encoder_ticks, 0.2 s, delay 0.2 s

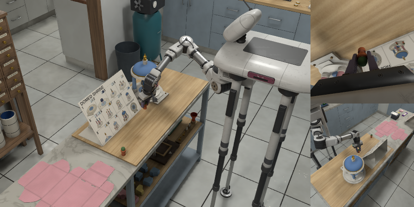R joints 28 109 -98 119 -92 77 -74, 661 201 101, 25 -7 -97, 25 97 0, 28. Torso joints 666. Base. Camera -306 1683 1477, 41 -68 -61, -86 -52 0
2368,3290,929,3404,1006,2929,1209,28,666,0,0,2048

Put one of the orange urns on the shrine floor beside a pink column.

2592,3261,992,3501,986,2949,1092,0,666,0,0,2048
